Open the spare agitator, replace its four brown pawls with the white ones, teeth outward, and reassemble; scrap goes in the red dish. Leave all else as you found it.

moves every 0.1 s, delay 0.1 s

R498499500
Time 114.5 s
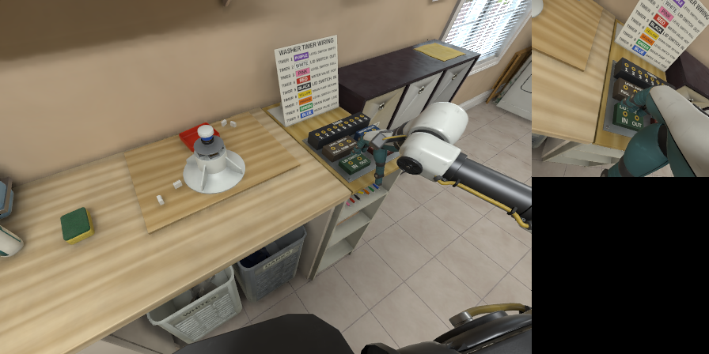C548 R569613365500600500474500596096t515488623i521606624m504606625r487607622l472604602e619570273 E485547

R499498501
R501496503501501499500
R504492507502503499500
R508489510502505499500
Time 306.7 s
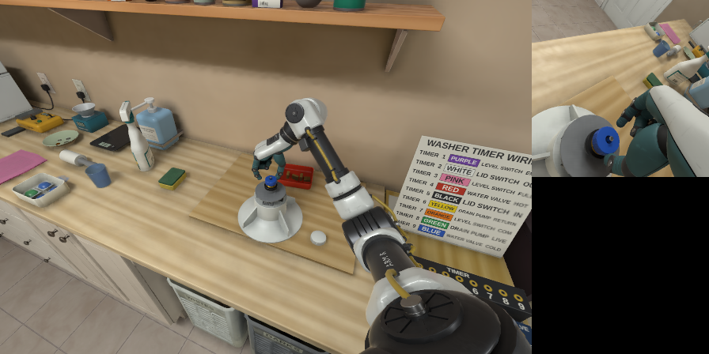C540 R502614384500600501400500501028t511515624i515571625m506543574r490541565l479539559e557601322 E465540

R491499478t505507500i500502500
R506498487t504510500
R523499499t502510500
R523499512t500504500
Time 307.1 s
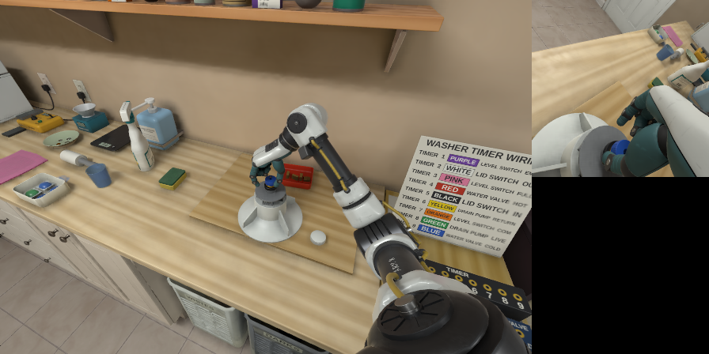C540 R505614379499600501400499501021t516522624i515573625m506544574r490541566l478539559e566600320 E465540

R511499520t499499500
R507498521
R509499519t499498500i499494500
R493499509i500492500
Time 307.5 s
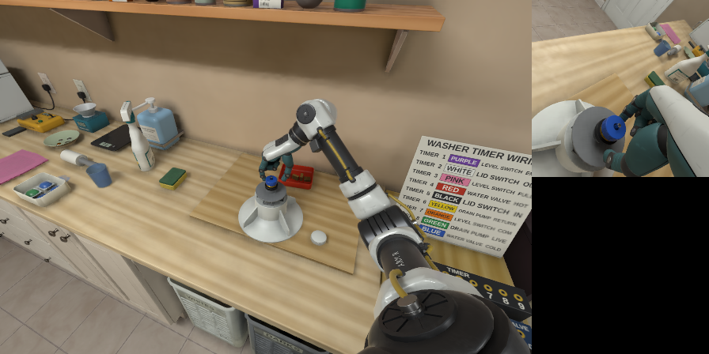C540 R509614387499600500400499501025t515521624i515578626m506544574r490541566l478539559e563597323 E465540

R474498498i500492500
R475497485i500497500m500500501
R487497478i500501500
R492498476
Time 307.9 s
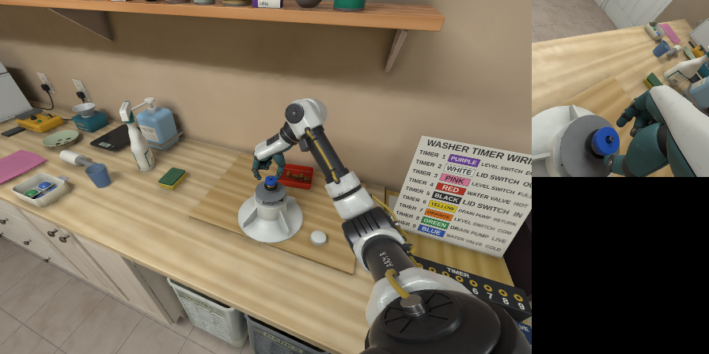C540 R502614385500600500400500501026t512517625i515572626m506543574r490541566l478539559e555600323 E465540

R491499478t505506500
R506499487t505510499
R523499498t502510499
R523498512t500504500
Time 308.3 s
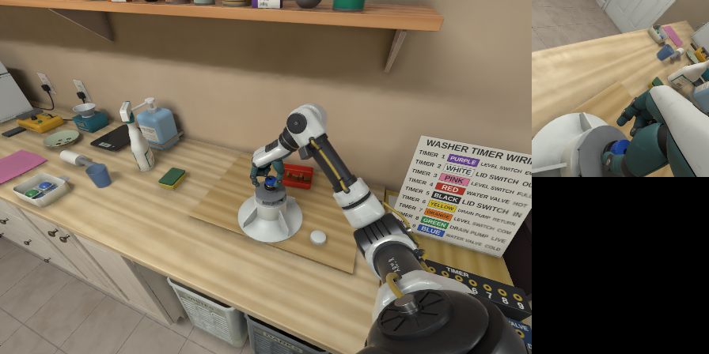C540 R505614379499600501400499501022t516522624i515573626m506543574r490541566l478539559e566600320 E465540

R511499520t499500500
R507499522t499498500
R508499518i500494499
R493498509i500492499
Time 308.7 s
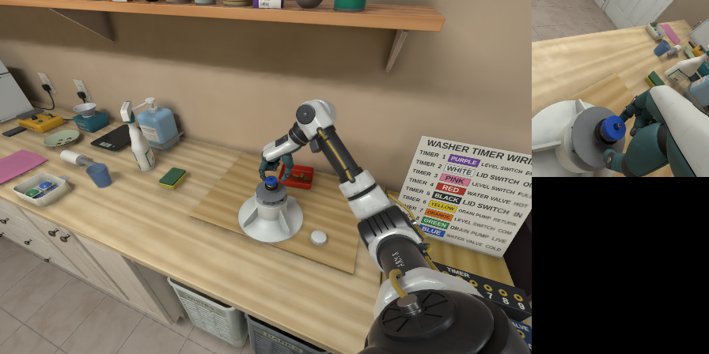C540 R509614386499600500400499501025t516521624i515579626m506543574r490541566l478539559e563598322 E465540

R475498498i500493499
R475498486i500497500
R487498478i500501500
R492498475
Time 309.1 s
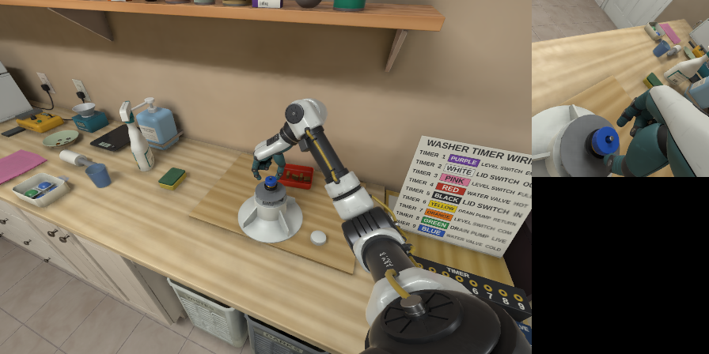C540 R502614385499600500400499501026t512517624i515572625m506543574r490541566l478539559e555600323 E465540

R492498478t504506500
R506498487t504510500
R523499498t502510499
R523499511t500505499
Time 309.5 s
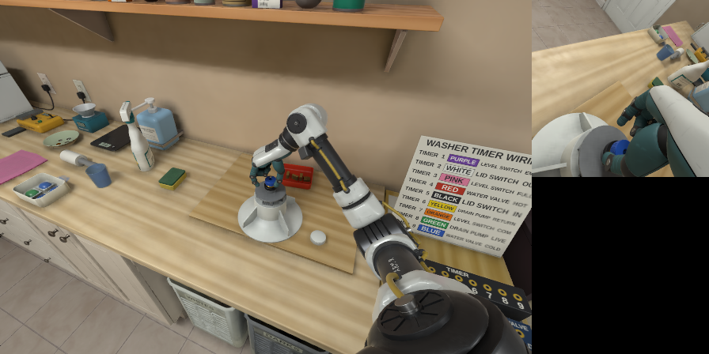C540 R503614379500600501400500501023t516520625i515573625m506543574r490541566l478539559e561602320 E465540

R511499520t499500500
R507499522t499498500
R508499519i500495500
R493498509i500492500
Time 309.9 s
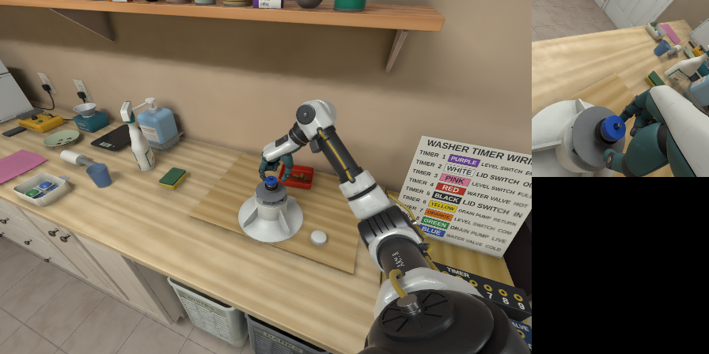C540 R509614387499600500400499501024t515521624i515578626m506543574r490541566l478539559e563598323 E465540

R475498498i501492500
R476498486i500497500
R487498478i500501500
R492498475
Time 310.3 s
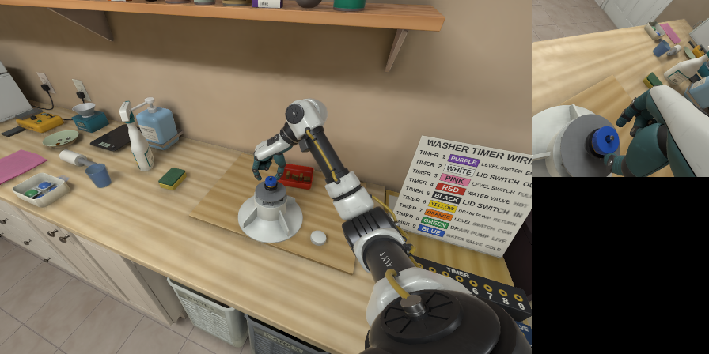C540 R502614385499600500400499501025t512517624i515571626m506543574r490541566l478539559e555600323 E465540

R491498478
R506498487t504509500
R523499498t502509500
R523499512t501504500
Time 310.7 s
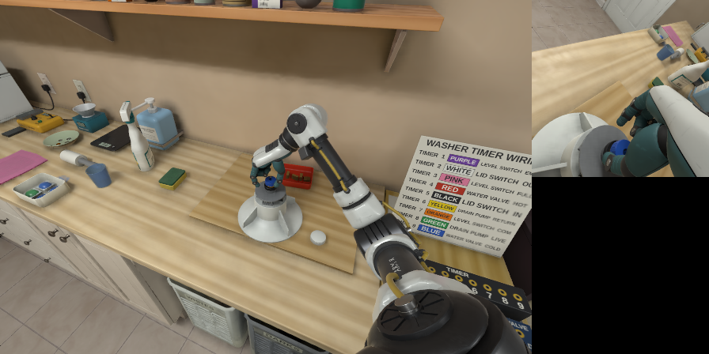C540 R503614379500600501400500501023t516520624i515573626m506543575r490541566l478539559e562602320 E465540

R511499520t499500500
R507499522t499498500
R508499519i500494499
R493499509i500492499
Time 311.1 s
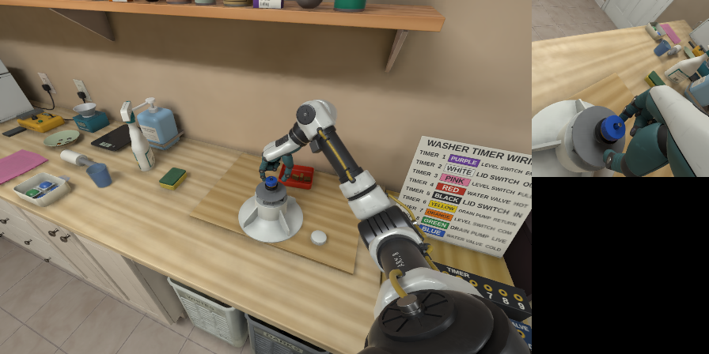C540 R509614386499600500400499501025t516521624i515579626m506543575r490541566l478539559e563598322 E465540

R474498497i500492499
R475498485i500497500
R488497478i500501500
R492498476
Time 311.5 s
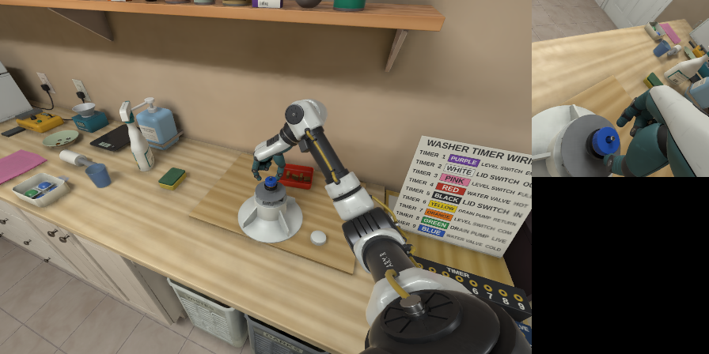C540 R502614385499600500400499501026t512517625i515572625m506543574r490541566l478539559e556601323 E465540

R490498480t504506500
R500498496t503510499
R514499511t501510499
R515499513t499508499
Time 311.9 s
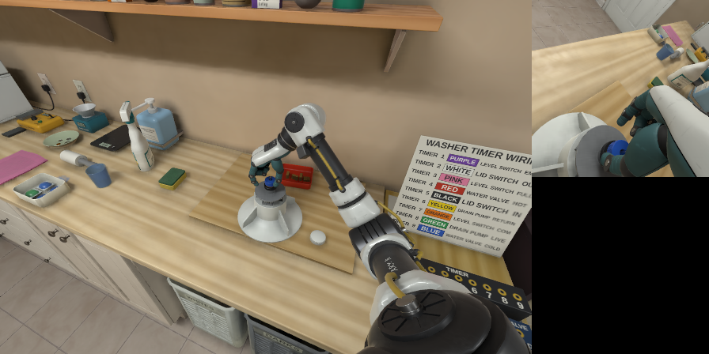C540 R502614381499600500400499501025t518519625i515573625m506543574r490541566l478539559e559602321 E465540

R508498507500500500500
R501498501t498503499
Rt498501500
Rt497500500
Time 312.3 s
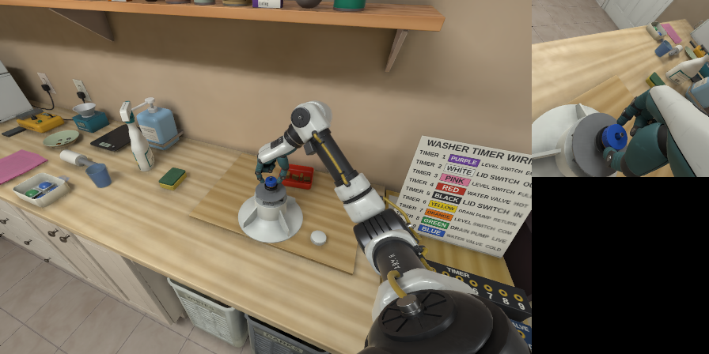C540 R505615383499600500400499501020t517524624i515573625m506543574r490541566l478539559e561600321 E465540

Rt497500500
R501498498t498500500
R505499491t498499500
R509499486500500499500
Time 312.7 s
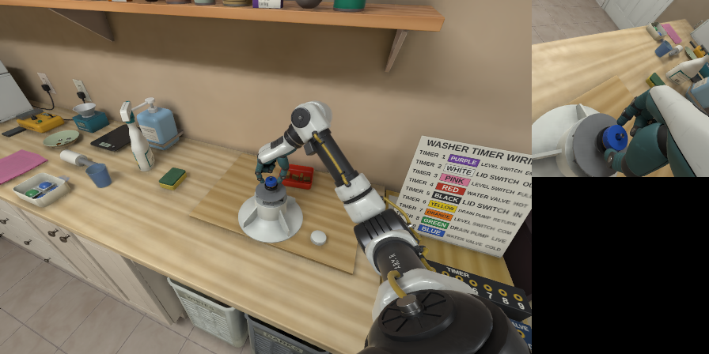C540 R506614382500600500400500501020t514523624i515573625m506543574r490541566l478539559e563600321 E465540

R507499497t501498500
R503498513
R505499521
R508499519i500494500
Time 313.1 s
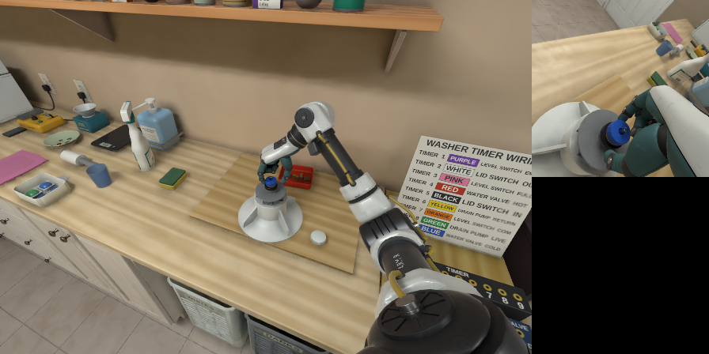C540 R507614384500600500400500501025t515521624i515579626m506543574r490541566l478539559e564599322 E465540

R494499510i500492500
R476499498i500492499
R476498485i500497500
R488497478i500501500
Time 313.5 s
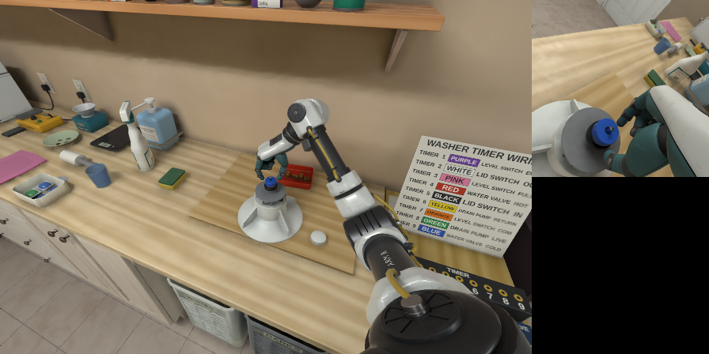C540 R503615386500600500400500501021t515521624i515571625m506543574r490541566l478539559e555600323 E465540

R492498476
R490498480t504506500
R500498496t504509500
R513499511t502509500
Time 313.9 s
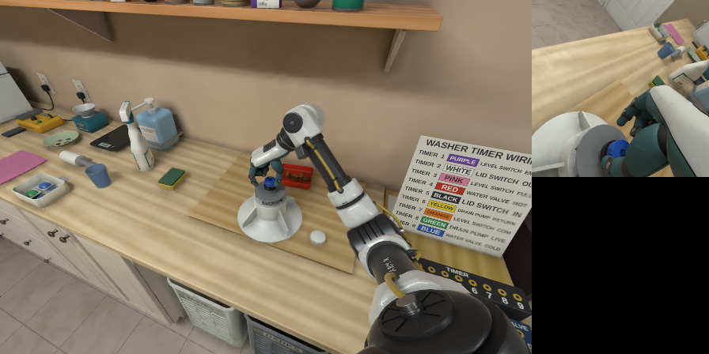C540 R500615379500600501400500501028t516516625i515573625m506543574r490541566l478539559e557603321 E465540

R515499513t500507499
Rt497505499
Rt498500500
Rt497498500
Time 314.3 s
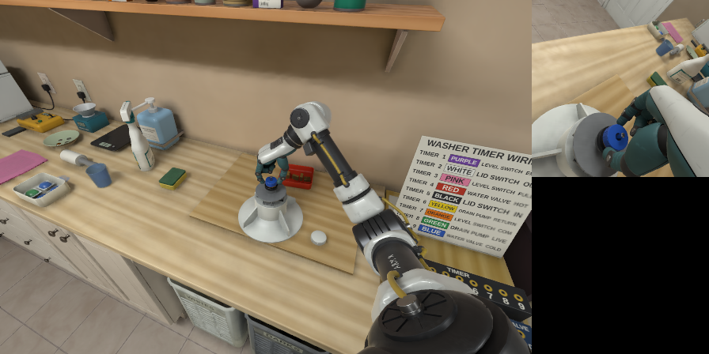C540 R505615383500600500400500501020t517524624i515573625m506543574r490541566l478539559e561600321 E465540

hold
Rt499498500
R501498498
R505498491
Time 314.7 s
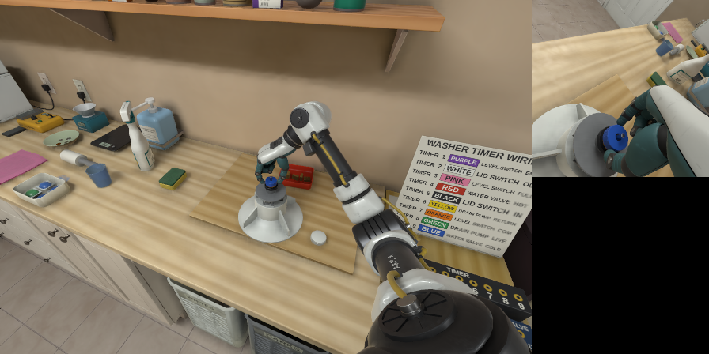C540 R505615383500600500400500501022t515521624i515573625m506543574r490541566l478539559e561600322 E465540

R509498486
R507498497
R504498513
R506498521
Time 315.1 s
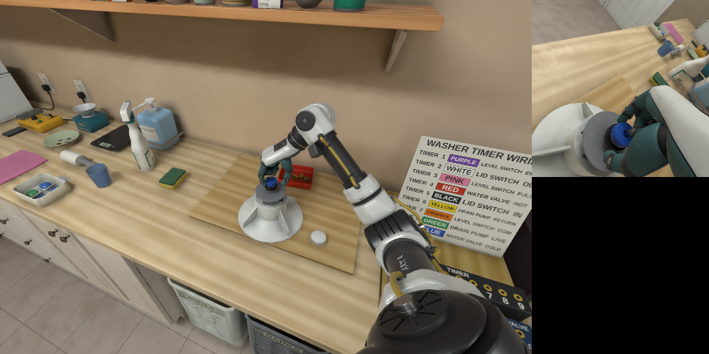C540 R507615382500600500400500501024t515521624i515577626m506543574r490541566l478539559e566599320 E465540

R510499518i500493499
R499499502i500491499
R486498486500500500500i501491499
R484498483i501493499
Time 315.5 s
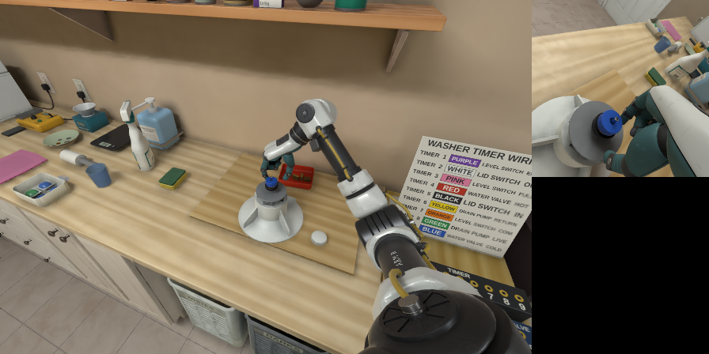C540 R508615386500600500400500501024t515521624i514575625m506543574r490541566l478539559e562598322 E465540

Ri501494499
hold
Ri500498500
Ri500499501
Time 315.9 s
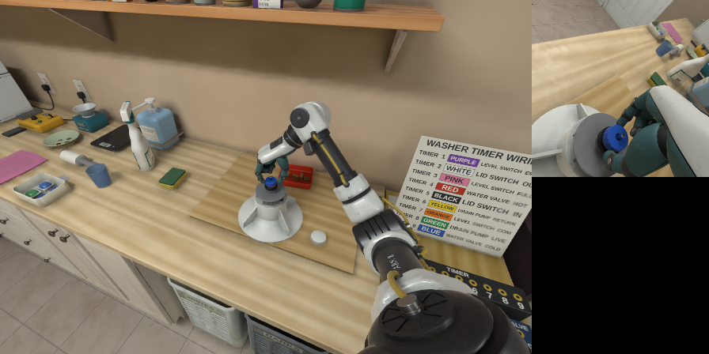C540 R505615383500600500400500501021t515521624i515570625m506543574r490541566l478539559e561600322 E465540

hold
Rt500505500i500495500
R499498498500501500500
R499498498500502500500t500505500i499500500
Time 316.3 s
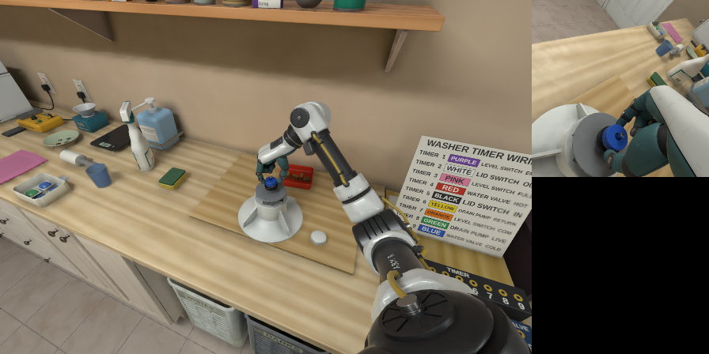C540 R505615383500600500400500501018t515523624i515569626m506543574r490541566l478539559e560600322 E465540

R500498499500503500500t501506499i501494499
R500498499500503500500t502520495i503480494m500500497r500500498l500501498
Rt503531489i505468487r500500497l501500497
Rt504534486i506465484m500500497r500500497l501501497
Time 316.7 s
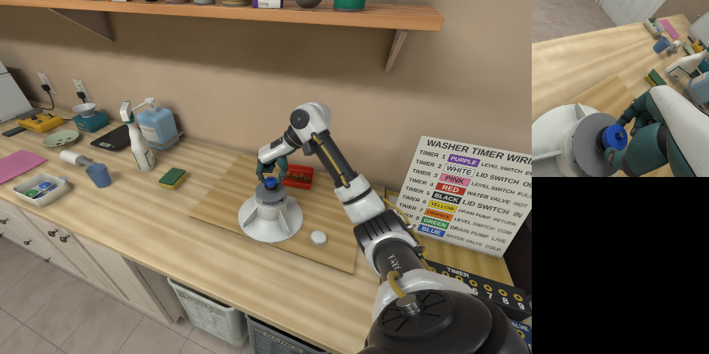C540 R505615383500600499400500505015t515525624i516568625m506543573r490541565l478539558e561600321 E465540

Rt504535486i505465484m500500497r500500497l501501497
Rt505535486m500500497r500500497
Rm500500497r500500497l500500498
R499498499501505500500m500500497r500500497l500500498
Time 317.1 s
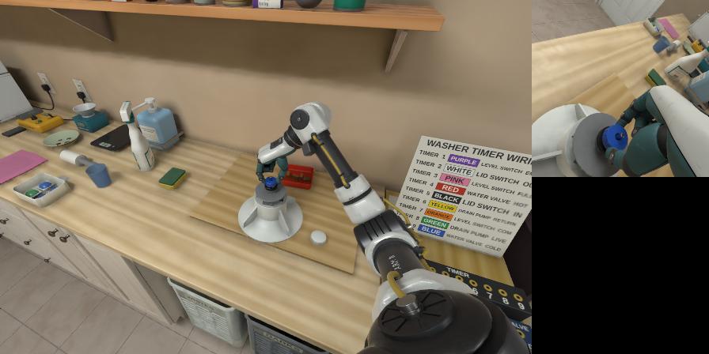C540 R505615383500600500400500505014t514526624i515567625m506543568r490541561l479540554e561601321 E465540

R499498499501514500500
R500498498500526500500i506466485m500500497r500501497l500501498
R500498498500536500500
R500498499500541500500
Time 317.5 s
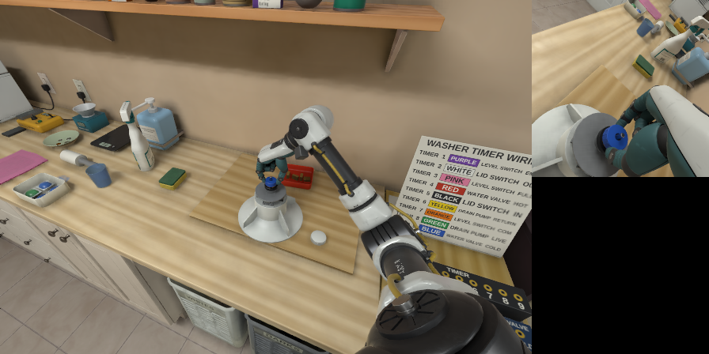C540 R505615383500600500407500537014t514526624i515567625m506544565r490541557l478541552e566603317 E465540

R499498499500543500500t505535486m500501498r499501499l500501499
R499498499500543500500
R499498499500544500500
R499498499500544500500
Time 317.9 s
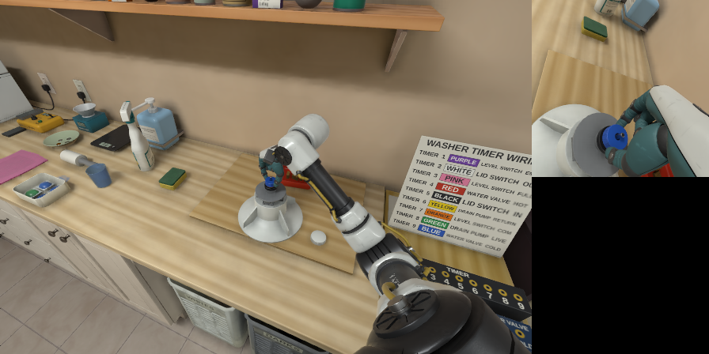C540 R505615383500600500439500579015t514526624i515567625m506544563r490542556l478542551e562609313 E465540

R499498499500544500500
R499498499500544499500
R499498499500543499500
R499498498500539499500
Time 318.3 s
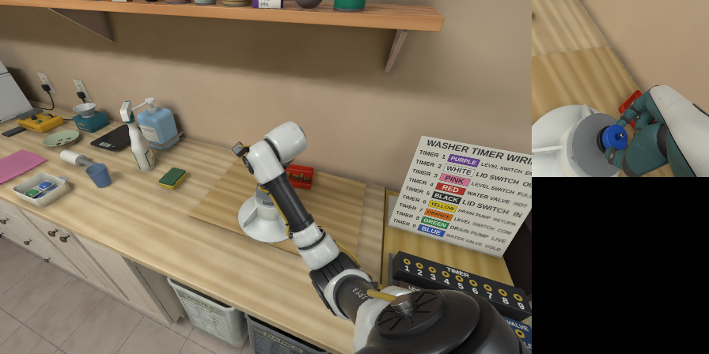C540 R505615383499600500497500600015t514526624i515567625m506544563r490542556l478542551e539620308 E465540

R499498498500532499500
R499498498500521499500
R499498498500510499500
hold
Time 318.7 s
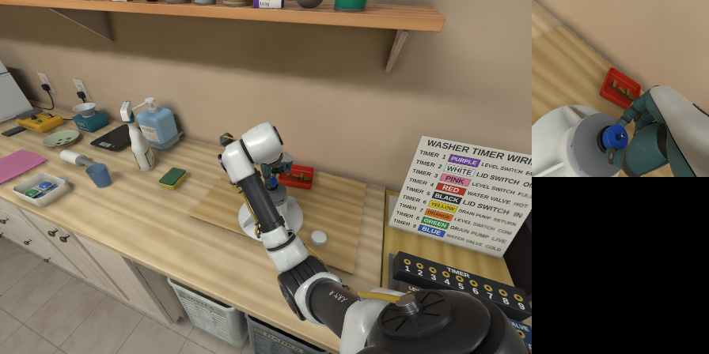C540 R505615383499600501536500593015t514526624i515567625m506544563r490542556l478542551e522620306 E465540

hold
R500497499t504527491i504473490r500501499
Rt501509498i501490498r500501500
Rt500499500i501501500r500499500
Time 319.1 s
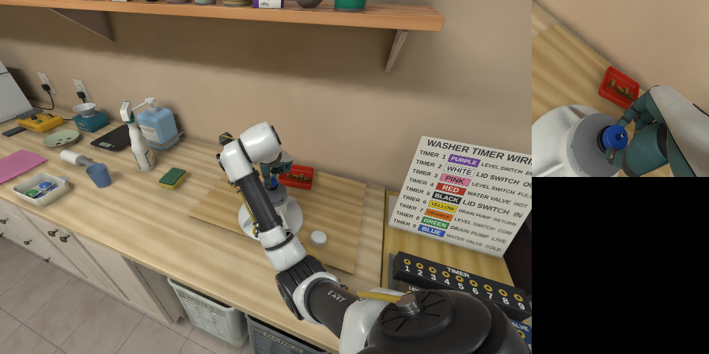C540 R505615383500600500537500593016t514526624i515568625m506544563r490543556l478542551e521619306 E465540

Rt500497500i501503500r500499500
Rt500496500i500505500
Rt501490500i500510500m500499505r500500503l500498504
Rt501493500i500506500m500500506r500499504l500499503
